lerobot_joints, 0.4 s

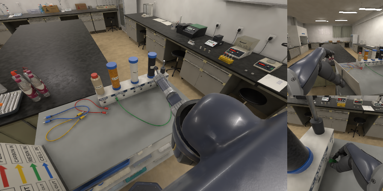R joints 56 52 -46 38 4 -52 105, 555 -665 46, 54 -5 -84, -31 -94 -14, 3, tips 16 34 125, 17 59 126, 6 45 63, -10 43 56, -22 42 50. L joints 100 55 -17 91 120 -108 1, 261 441 452, 36 -71 -61, -86 0 -50, 96, tips 15 12 123, 21 -106 124, 4 -106 125, -13 -107 122, -28 -104 102. Torso joints 750. Base. Head -42 46. Camera 92 -54 692, 51 -47 -72, -68 -74 0
{"right_j1.pos": 55.7, "right_j2.pos": 52.4, "right_j3.pos": -46.4, "right_j4.pos": 37.8, "right_j5.pos": 3.8, "right_j6.pos": -51.8, "right_j7.pos": 105.4, "right_grip.pos": 3, "right_thumb_x.pos": 16.2, "right_thumb_y.pos": 34.2, "right_thumb_z.pos": 125.1, "right_index_x.pos": 16.9, "right_index_y.pos": 59.1, "right_index_z.pos": 126.2, "right_middle_x.pos": 6.5, "right_middle_y.pos": 45.3, "right_middle_z.pos": 62.6, "right_ring_x.pos": -9.9, "right_ring_y.pos": 43.2, "right_ring_z.pos": 55.7, "right_little_x.pos": -22.0, "right_little_y.pos": 42.3, "right_little_z.pos": 50.4, "left_j1.pos": 100.5, "left_j2.pos": 55.1, "left_j3.pos": -17.1, "left_j4.pos": 90.9, "left_j5.pos": 120.0, "left_j6.pos": -108.4, "left_j7.pos": 0.6, "left_grip.pos": 100, "left_thumb_x.pos": 15.1, "left_thumb_y.pos": 12.0, "left_thumb_z.pos": 123.1, "left_index_x.pos": 21.1, "left_index_y.pos": -105.7, "left_index_z.pos": 124.2, "left_middle_x.pos": 4.0, "left_middle_y.pos": -106.2, "left_middle_z.pos": 125.3, "left_ring_x.pos": -12.5, "left_ring_y.pos": -106.9, "left_ring_z.pos": 121.5, "left_little_x.pos": -28.1, "left_little_y.pos": -104.4, "left_little_z.pos": 102.2, "t1.pos": 750.0, "forward.pos": 0.0, "left.pos": 0.0, "turn_left.pos": 0.0, "pan.pos": -42.5, "tilt.pos": 46.0}

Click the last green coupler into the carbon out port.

{"right_j1.pos": 55.3, "right_j2.pos": 52.8, "right_j3.pos": -46.3, "right_j4.pos": 37.0, "right_j5.pos": 4.0, "right_j6.pos": -51.5, "right_j7.pos": 105.4, "right_grip.pos": 0, "right_thumb_x.pos": 18.8, "right_thumb_y.pos": 51.8, "right_thumb_z.pos": 119.0, "right_index_x.pos": 18.7, "right_index_y.pos": 42.5, "right_index_z.pos": 120.1, "right_middle_x.pos": 6.4, "right_middle_y.pos": 45.1, "right_middle_z.pos": 62.9, "right_ring_x.pos": -10.1, "right_ring_y.pos": 43.5, "right_ring_z.pos": 55.6, "right_little_x.pos": -21.6, "right_little_y.pos": 42.3, "right_little_z.pos": 50.3, "left_j1.pos": 100.4, "left_j2.pos": 55.1, "left_j3.pos": -17.2, "left_j4.pos": 90.9, "left_j5.pos": 119.9, "left_j6.pos": -108.4, "left_j7.pos": 0.6, "left_grip.pos": 100, "left_thumb_x.pos": 15.1, "left_thumb_y.pos": 12.0, "left_thumb_z.pos": 123.1, "left_index_x.pos": 21.1, "left_index_y.pos": -105.7, "left_index_z.pos": 124.2, "left_middle_x.pos": 4.0, "left_middle_y.pos": -106.2, "left_middle_z.pos": 125.3, "left_ring_x.pos": -12.5, "left_ring_y.pos": -106.9, "left_ring_z.pos": 121.6, "left_little_x.pos": -28.1, "left_little_y.pos": -104.4, "left_little_z.pos": 102.2, "t1.pos": 750.0, "forward.pos": 0.0, "left.pos": 0.1, "turn_left.pos": 0.0, "pan.pos": -42.3, "tilt.pos": 46.0}
